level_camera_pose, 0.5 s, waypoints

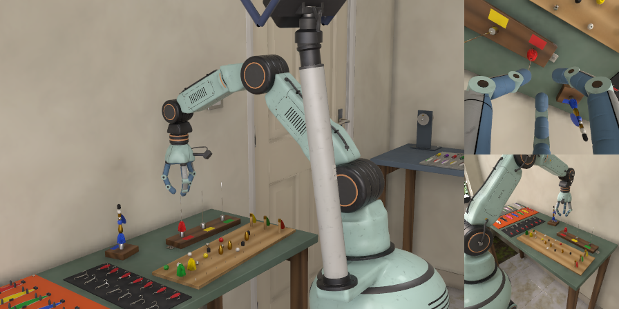R -173 495 1742, 0 100 -1, -64 -1 -77, 31, tips 0 -23 147, 20 12 147, -21 12 147. Base. Camera 679, -1 22 98, 100 2 0
R457624686500600499436499423031t500500500i500500500m500500500 B500500500

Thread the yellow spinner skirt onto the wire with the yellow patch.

R463633654500600500437500423031 B499500500
